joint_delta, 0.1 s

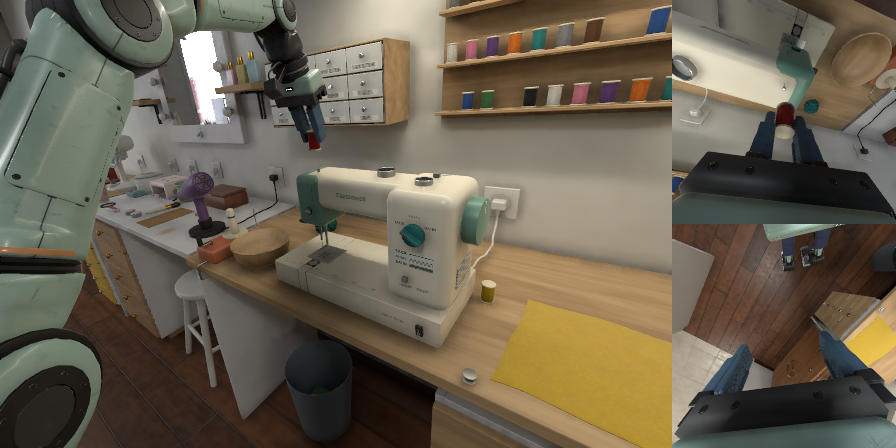R joints -35 0 -3 74 -22 109 24, 270 -170 452, 0 0 -100, 0 100 0, 94. L joints 72 11 19 55 -6 73 -6, 223 673 350, 22 28 -93, -79 62 0, 26. Torso joints 288. Camera 183 -5 422, 9 92 -39, 99 -14 -9

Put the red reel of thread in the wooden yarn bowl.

R500500500499500500500500 L572522485518535455469475
